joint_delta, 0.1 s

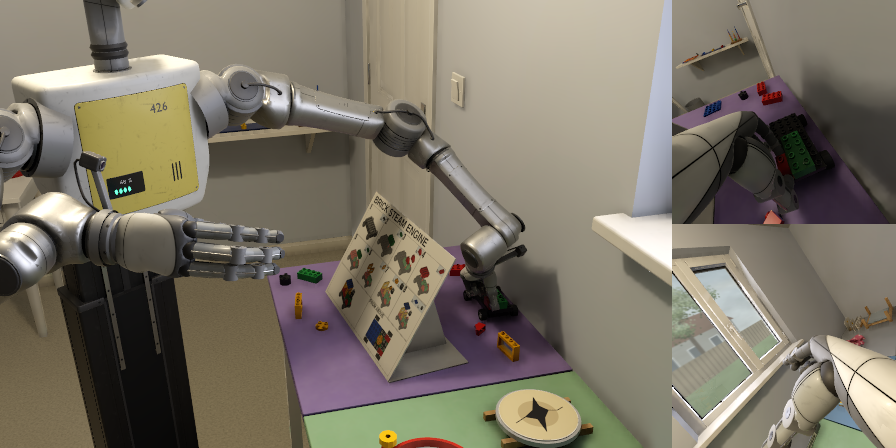R joints 34 48 -9 111 -112 41 -109, 636 -119 555, 22 94 -25, 97 -18 17, 104, tips 9 -10 133, 25 112 135, 7 113 135, -11 113 131. L joints 32 70 -65 62 -118 77 -16, 431 681 42, 20 20 -96, 87 -49 8, 14, tips 16 -30 122, 18 -71 123, 7 -49 68, -11 -46 60. Torso joints 828. Base. Camera 1247 -518 879, -69 60 -40, 67 74 -4

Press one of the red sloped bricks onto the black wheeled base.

L500500500500500500500486t500494498i500505498m500500500r500500500 B500500500
